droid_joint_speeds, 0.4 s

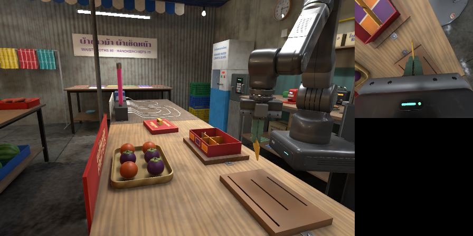R joints -48 28 106 0 47 -30, 364 242 120, 0 0 -100, -98 21 0, 2. Torso joints 444. Base. Camera 569 815 316, 6 -97 -24, -100 -7 1

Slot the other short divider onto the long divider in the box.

[0.32, -0.03, 0.05, 0.00, -0.01, 0.38, 1.00, 0.000, 0.000, 0.000, 0.000]
